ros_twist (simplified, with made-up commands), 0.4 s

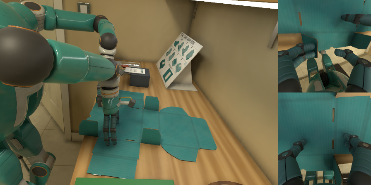R 459 -89 19, 15 -1 -99, -3 -100 1, 100, tips 0 -58 145, 12 57 147, -12 61 145. L 383 59 64, -1 -36 -93, -4 -93 36, 46, tips 0 32 129, 12 -31 131, -12 -31 132. Base. Camera 516 -632 466, 2 89 -46, 99 3 11

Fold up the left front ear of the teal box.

right_twist: {linear: {x: 0.000, y: 0.000, z: 0.000}, angular: {x: 0.00, y: 0.00, z: 0.00}}
right_gripper: {position: 0.098}
right_thumb: {thumb_x: 0.000, thumb_y: 0.000, thumb_z: 0.000}
right_index: {index_x: 0.000, index_y: 0.000, index_z: 0.000}
right_middle: {middle_x: 0.000, middle_y: 0.000, middle_z: 0.000}
left_twist: {linear: {x: 0.000, y: -0.065, z: -0.100}, angular: {x: 0.21, y: 0.00, z: 0.00}}
left_gripper: {position: 0.048}
left_thumb: {thumb_x: 0.000, thumb_y: 0.000, thumb_z: 0.000}
left_index: {index_x: 0.000, index_y: 0.002, index_z: -0.003}
left_middle: {middle_x: 0.000, middle_y: 0.000, middle_z: 0.000}
cmd_vel: {linear: {x: 0.000, y: 0.000}, angular: {z: 0.000}}
